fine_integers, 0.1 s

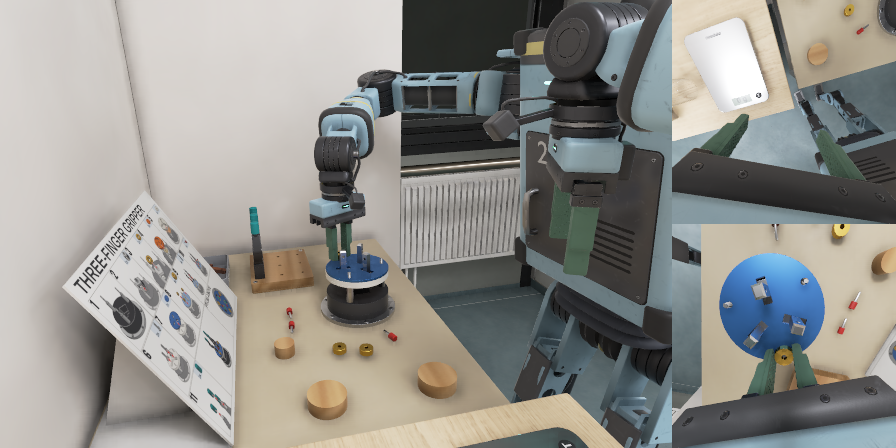R 420 -261 112, 0 1 -100, 93 38 0, 24. L 291 194 281, 0 0 -100, -57 -82 0, 94. Base. Camera 663 553 473, -26 -91 -33, -96 29 -4
41979,-26140,11164,-17545,-26028,-69,2352,29078,19400,28134,-29975,9332,-19,9436,0,0,0

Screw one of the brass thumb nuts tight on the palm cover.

42077,-26147,11164,-23512,-20814,-77,1791,29080,19390,28191,-29970,9336,-38,9436,-2,-4,0
